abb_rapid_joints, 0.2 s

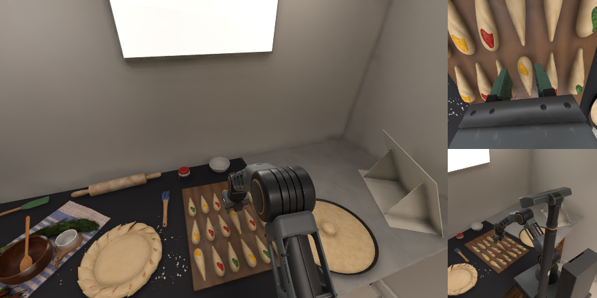R joints -6 42 93 2 31 -7, 605 66 72, 25 5 -97, 19 -98 0, 43. Torso joints 590. Base. Camera 29 158 739, 84 -8 -54, -9 -100 0
MoveAbsJ [-6.5,41.9,92.5,2.5,30.9,-6.6], vmax, fine, tool0;
g_MoveTo 43.4;
Set_torso [590.4];
Set_base [0.0,0.0,0.0];

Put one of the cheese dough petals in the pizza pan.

MoveAbsJ [-6.3,42.7,92.4,2.6,30.2,-6.9], vmax, fine, tool0;
